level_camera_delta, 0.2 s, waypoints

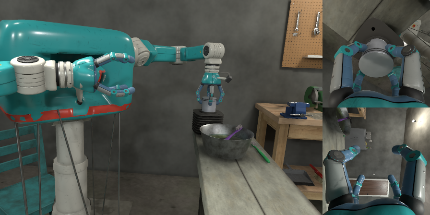R -84 54 616, 93 -1 36, 23 -74 -63, 84, tips 0 -49 123, 48 0 123, 0 48 123, -49 0 123. L 215 194 1047, 0 100 -1, -7 -1 -100, 53, tips 0 32 122, 32 0 122, 0 -34 123, -34 0 122. Camera 331, 1 21 98, 100 -4 0

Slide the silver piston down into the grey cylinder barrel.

R500500500500500500501t500500500i500500500m500500500r500500500 L500510500500500500485t500468483i452496466m502549465r547496468
